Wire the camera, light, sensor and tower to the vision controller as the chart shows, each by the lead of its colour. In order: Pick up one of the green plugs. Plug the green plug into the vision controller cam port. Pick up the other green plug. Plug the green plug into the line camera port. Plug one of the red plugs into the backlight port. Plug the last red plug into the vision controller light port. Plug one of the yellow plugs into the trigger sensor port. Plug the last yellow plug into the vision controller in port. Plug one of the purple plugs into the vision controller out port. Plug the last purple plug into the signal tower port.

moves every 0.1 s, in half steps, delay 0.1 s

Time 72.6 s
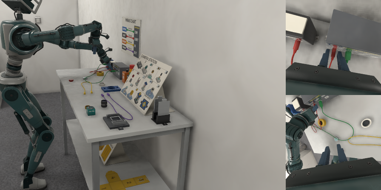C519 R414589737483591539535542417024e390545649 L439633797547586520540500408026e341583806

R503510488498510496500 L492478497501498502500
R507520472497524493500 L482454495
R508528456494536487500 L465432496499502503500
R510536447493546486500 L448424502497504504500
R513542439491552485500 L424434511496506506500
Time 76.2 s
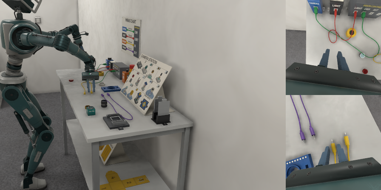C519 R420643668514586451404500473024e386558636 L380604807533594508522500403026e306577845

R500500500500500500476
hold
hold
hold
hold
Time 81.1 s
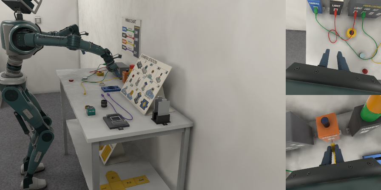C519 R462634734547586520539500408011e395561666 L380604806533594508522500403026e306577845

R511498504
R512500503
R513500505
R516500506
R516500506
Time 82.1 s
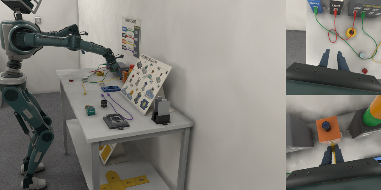C519 R464634735545587519540499408011e395562670 L380604806534594508522500403026e306577845

R503504501500500500500
hold
hold
hold
hold
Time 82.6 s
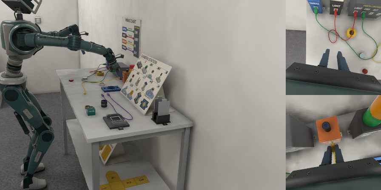C519 R464634735544588518539499408011e395562670 L380604807533594508522500403026e306577845

hold
R501504502
R500504500
R498504501
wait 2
R481504493
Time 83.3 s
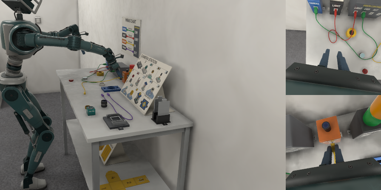C519 R464634735545587519539499408011e395562669 L380604807533594508522500403026e306577845

R467504487499500503500
R470504488497500508500
R489498494495500509500
R500500500497498508500
R504500503498498505500
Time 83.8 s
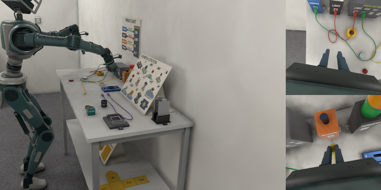C519 R460635733542589517539499408011e395561666 L380604806533594508522500403026e306577845

hold
R501500502
hold
hold
hold
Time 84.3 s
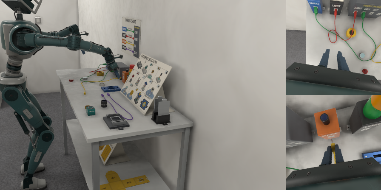C519 R460635733539590517540499408011e395562667 L380604806533594508522500403026e306577845

R505498502
R510496502
R511496504
R511498504
R511500504
R511500504
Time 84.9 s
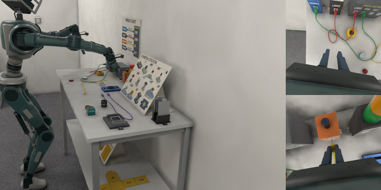C519 R462634734539590517540500408011e395562669 L380604806533594508522500403026e306577845

R511500504
R513500505
R516502506
R514502507
R517502508
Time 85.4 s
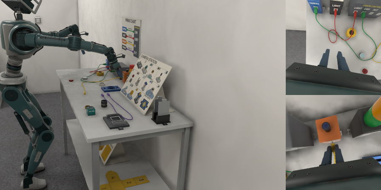C519 R464634735539591516540500408011e395563672 L380604806533594508522500403026e306577845

R521502508
R521500508
R519500507
hold
R516500506
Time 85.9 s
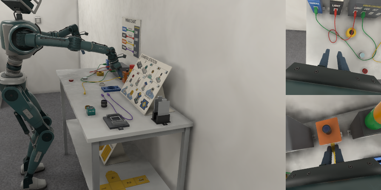C519 R465634735537591516540499408011e395564675 L380604806534594508522500403026e306577845

R511500504
R505500502
R503500501
R502500499
Re502494499
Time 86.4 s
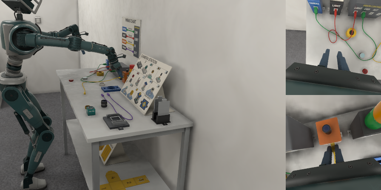C519 R465634735539591516540499408011e395564673 L380604807533594508522500403026e306577845

hold
hold
hold
R500500500501500497514
hold
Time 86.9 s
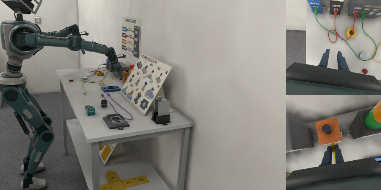C519 R465634735539591517540500408011e395563673 L380604807533594508522500403026e306578845

R500500500500500500500
hold
R497490499
R489464494500502500500
R475444481500508500500
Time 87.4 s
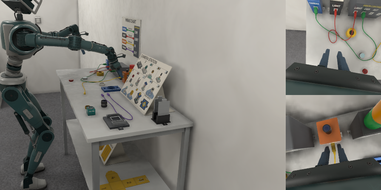C519 R465633735539590517540500408025e395562673 L380604807533594508522500403026e306578845

R462438462500522500500
R452448441500538500500
R446466426501550497500e487454435
R443484416501558497496
R441494413500562500500
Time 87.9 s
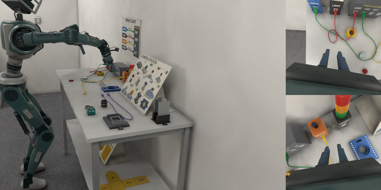C519 R453620721545589505511500401025e393551658 L380604806533594508522500403026e306577845

R441498413500562500500
R440498413499562498500
R437500412499562498500e483490459
R437502412497562499500
R437506412498562501500
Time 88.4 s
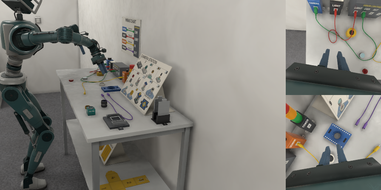C519 R437619699543588480456501410021e389548644 L380604806533594508522500403026e306577845

R437510412498562501500
R438514414497560499500
R439516421497556499500
R445522429498552501500e481510465
R451528437498546501500e485510476
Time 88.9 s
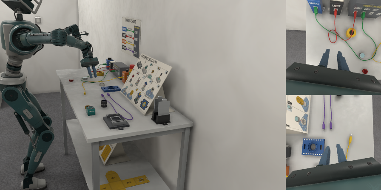C519 R421621677528587460417501445021e383550632 L380604806533594508522500403026e306578845

R459532446498540501500
R464532457498532501500
R473528466498526501500
R480522476498518501500
R489516485498512501500
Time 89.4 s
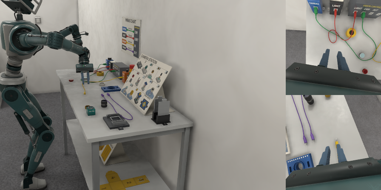C519 R411629665514587452404500473021e380553626 L380604806533594508522500403026e306578845

R495508494
hold
hold
R498522496500502500500
R497544493
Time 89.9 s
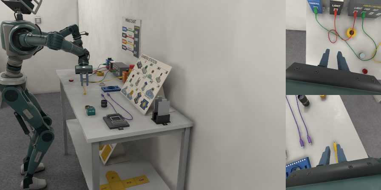C519 R410631664512586451403500476021e379554626 L380604806533594508522500403026e306578845

R497550493
R498544496
R500534500
R500522500502502499500e501516502 Le499500498
R500510500e499510498
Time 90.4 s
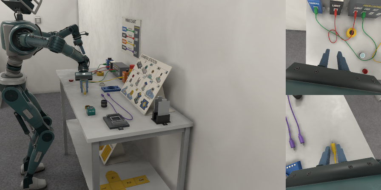C519 R410642662511586451403500477021e381559627 L380604807533594508522500403026e306578845

Re497508499
hold
R500500500500500500478
hold
hold
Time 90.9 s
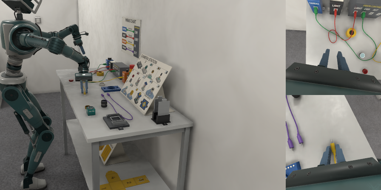C519 R409643662511587451402500478013e380560627 L380604806533594508522500403026e306578845

hold
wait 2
R501474502500498500500
R503444507500496500500
R508420521500488500500
R512408534498480501500e504466509
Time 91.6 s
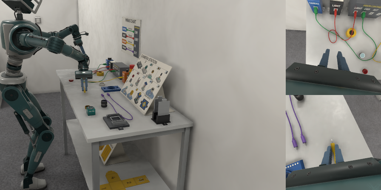C519 R410637663512587452403500476011e379559625 L380604806533594508522500403026e306578845

R518400547498474501500e509460515
R524398560497468499500e515458528
R531408576497460499500
R536424591497452499500
R540442605500446500500
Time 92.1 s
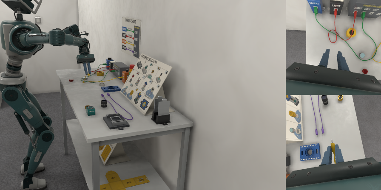C519 R415612677524586456412500452011e382549631 L380604806533594508522500403026e306578845

R541458611500440500500
R542472613499440498500e524476566
R541484616501440497500e522482565
R541492616501440497500e519490564
R539500616501440497500
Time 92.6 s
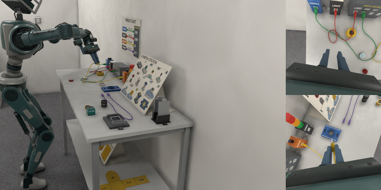C519 R427601707544586473449499414011e389542648 L380604807533594508522500403026e306578845

R539506616501440497500
R538512615502440499500
R536520609502442499500
R533524604501448497500e508516556
R529530590501454497500e507518552
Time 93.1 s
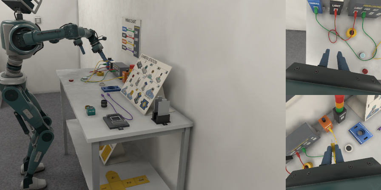C519 R437603737551586500500500400011e393545664 L380604807533594508522500403026e306578845

R524536575502460499500e505522544
R521536559502468499500e504528531
R515534546502476499500e503526530
R511526532502482499500
R508518523500488500500
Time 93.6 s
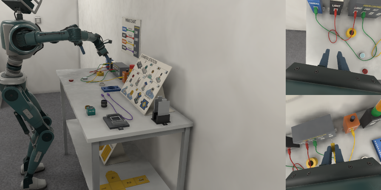C519 R443612756549585517534500406011e395550676 L380604806533594508522500403026e306578845

R503510512500494500500
hold
hold
hold
hold
R506526499
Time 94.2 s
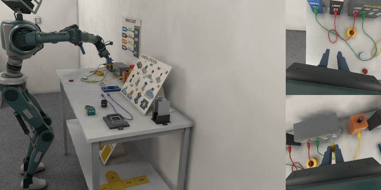C519 R444614759548585520539500408011e395552678 L380604806533594508522500403026e306578845

R513552499
R514570498
R514568498
R515562499
R518546500e497522512
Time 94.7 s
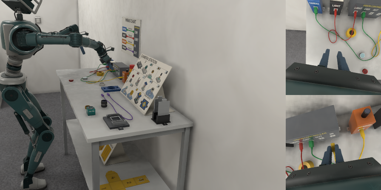C519 R446627759548585520539500408011e395560680 L380604806533594508522500403026e306578845

R517528503
R516512506
R509504505
hold
R501498502
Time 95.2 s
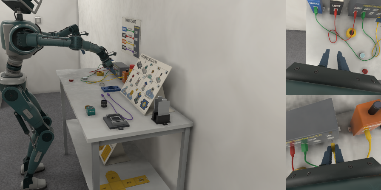C519 R450634759548585520539500408011e394564683 L380604807533594508522500403026e306578845

hold
hold
R504500503
R507500506
R509500505
R509500505
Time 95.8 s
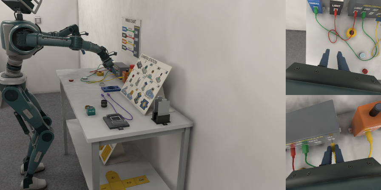C519 R451634760548585520539500408011e394564684 L380604806533594508522500403026e306578845

R511500504
R513500505
R513500505
R513500505
R516500506
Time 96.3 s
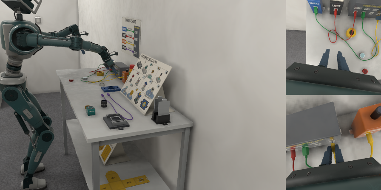C519 R453634761547586520539500408011e394565686 L380604806533594508522500403026e306578845

R519500507
R524500509
R524500509
R524500509
R516500506
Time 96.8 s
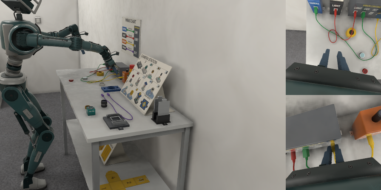C519 R454634761546587519539499408011e393566689 L380604806533594508522500403026e306578845

R512500503
R508500503
R504500500
R502500499
hold
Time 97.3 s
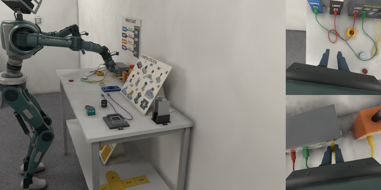C519 R454634761547586520539500408011e393566688 L380604807533594508522500403026e306578845

hold
R502500499502500499514
hold
hold
hold
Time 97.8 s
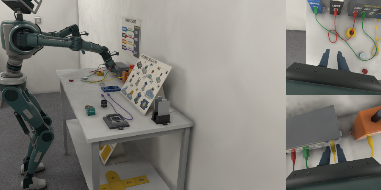C519 R455634761548585521539500408025e394566687 L380604806533594508522500403026e306578845

R497494499
R491472495
R484448485500496500500e508458470
R480438458500484500500e512456431
R481444427498470501500e505464394
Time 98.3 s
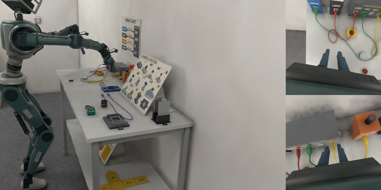C519 R452627759548585522542500409025e394561684 L380604807533594508522500403026e306578845

R486462400498456501500e496474369
R489478386500446500496
R489488377500442500500
R488492375498442501500
R489498373497442499500
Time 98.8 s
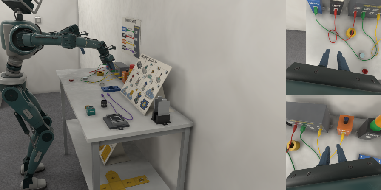C519 R448619728531586541579500439021e390557644 L380604806533594508522500403026e306578845

R488500375497442499500
R489502373498440501500
R489504373500442500500e464508442
R488510371500442500500
R487512374497442499500
